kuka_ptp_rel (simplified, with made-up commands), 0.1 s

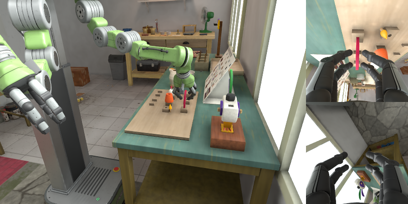R joints 62 1 60 79 101 -157 -121, 410 -551 274, 57 -2 -82, -69 53 -49, 44, tips 19 -30 147, 18 30 146, -18 30 146, -18 -30 147. L joints -25 43 29 18 17 -127 67, 621 77 99, 1 51 -86, -100 0 -1, 22, tips 19 19 146, 18 -19 147, -18 -18 146, -18 18 147. Torso joints 687. Base. Camera 742 -859 490, -27 87 -41, 96 28 -4

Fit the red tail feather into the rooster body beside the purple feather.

R: GRIP(44.3)
L: GRIP(14.0)
L: SET_thumb({thumb_x 0.0, thumb_y -1.6, thumb_z -0.4})
L: SET_index({index_x 0.0, index_y 1.4, index_z 0.0})
L: SET_middle({middle_x 0.0, middle_y 1.4, middle_z 0.0})
L: SET_ring({ring_x 0.0, ring_y -1.6, ring_z 0.0})
